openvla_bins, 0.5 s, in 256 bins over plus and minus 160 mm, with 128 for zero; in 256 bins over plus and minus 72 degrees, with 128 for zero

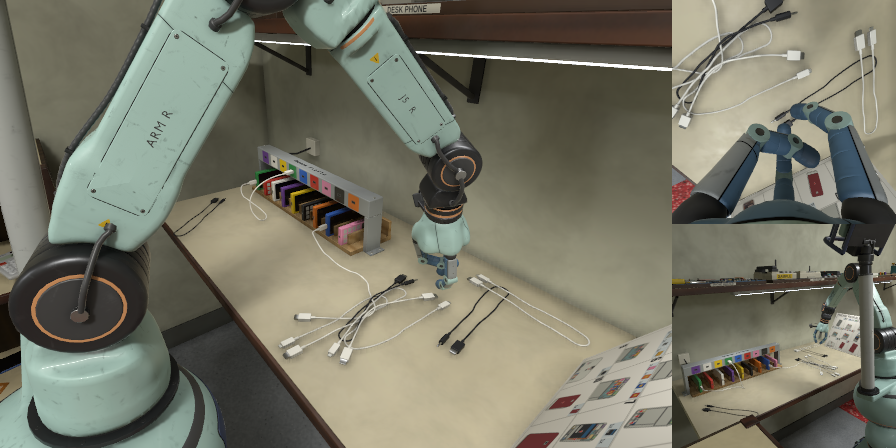R 188 95 710, 10 76 64, 96 10 -26, 26, tips 0 29 102, 15 9 147, -15 9 147. Base. Camera 536, 1 -89 -46

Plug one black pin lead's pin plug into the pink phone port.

144 140 136 110 70 124 47 128 128 128 128 128 128 128 128 128 128 128 128
